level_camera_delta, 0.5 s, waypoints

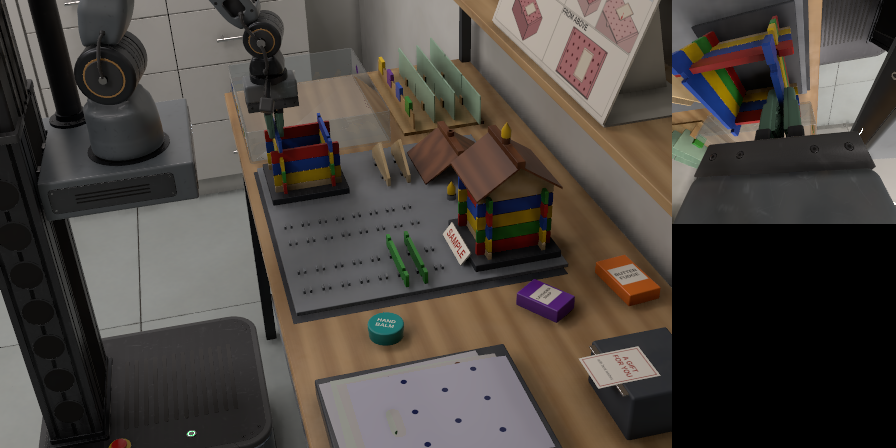R -170 757 1548, 0 100 0, -98 0 -20, 5. Base. Camera 890, -4 53 84, 100 7 0

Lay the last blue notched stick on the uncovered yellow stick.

R500511500500501500495 B500500500
